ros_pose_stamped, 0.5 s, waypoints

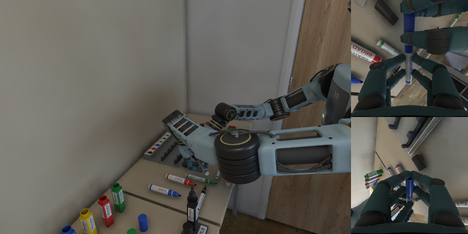R 545 -6 76, 43 52 -74, -54 -51 -67, 0, tips 19 -5 130, 19 7 131, -19 15 131, -19 -14 131. L 498 53 79, -34 -29 -89, -66 -60 45, 7, tips 18 10 129, 19 -13 130, -19 -14 130, -19 10 130. Base. Camera 289 700 576, 40 -83 -40, -91 -42 -4
right_pose: {position: {x: 0.5453, y: -0.0064, z: 0.0762}, orientation: {x: -0.863, y: 0.355, z: -0.107, w: 0.345}}
right_gripper: {position: 0.0000}
right_thumb: {thumb_x: 0.0194, thumb_y: -0.0047, thumb_z: 0.1302}
right_index: {index_x: 0.0186, index_y: 0.0073, index_z: 0.1306}
right_middle: {middle_x: -0.0186, middle_y: 0.0146, middle_z: 0.1310}
right_ring: {ring_x: -0.0186, ring_y: -0.0141, ring_z: 0.1309}
left_pose: {position: {x: 0.4978, y: 0.0529, z: 0.0788}, orientation: {x: 0.890, y: -0.393, z: -0.098, w: 0.209}}
left_gripper: {position: 0.0074}
left_thumb: {thumb_x: 0.0179, thumb_y: 0.0102, thumb_z: 0.1290}
left_index: {index_x: 0.0186, index_y: -0.0134, index_z: 0.1301}
left_middle: {middle_x: -0.0186, middle_y: -0.0135, middle_z: 0.1305}
left_ring: {ring_x: -0.0186, ring_y: 0.0102, ring_z: 0.1299}
base: {forward: 0.0000, left: 0.0000, turn_left: 0.000}

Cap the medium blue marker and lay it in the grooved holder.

right_pose: {position: {x: 0.5484, y: -0.0091, z: 0.0760}, orientation: {x: -0.863, y: 0.352, z: -0.101, w: 0.348}}
right_thumb: {thumb_x: 0.0182, thumb_y: 0.0022, thumb_z: 0.1272}
right_index: {index_x: 0.0186, index_y: -0.0044, index_z: 0.1255}
right_middle: {middle_x: -0.0186, middle_y: 0.0022, middle_z: 0.1261}
right_ring: {ring_x: -0.0186, ring_y: -0.0026, ring_z: 0.1264}
left_pose: {position: {x: 0.4921, y: 0.0580, z: 0.0796}, orientation: {x: 0.891, y: -0.391, z: -0.093, w: 0.211}}
left_gripper: {position: 0.0000}
left_thumb: {thumb_x: 0.0183, thumb_y: -0.0258, thumb_z: 0.0992}
left_index: {index_x: 0.0186, index_y: 0.0366, index_z: 0.0771}
left_middle: {middle_x: -0.0186, middle_y: 0.0365, middle_z: 0.0764}
left_ring: {ring_x: -0.0186, ring_y: -0.0373, ring_z: 0.0766}
